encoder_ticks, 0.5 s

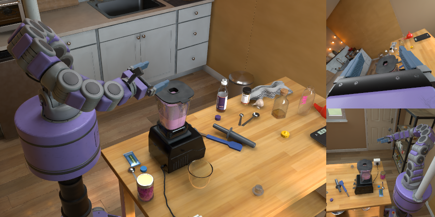R joints 59 6 22 28 40 26 78, 401 -231 603, 79 61 -7, 55 -75 -36, 94. Torso joints 346. Base. Camera 222 -1290 1241, 16 79 -59, 98 -19 1
2722,2118,2304,2365,2498,2347,2939,94,346,0,0,2048

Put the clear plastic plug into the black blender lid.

2720,2120,2303,2362,2499,2349,2941,94,346,4,-9,2067
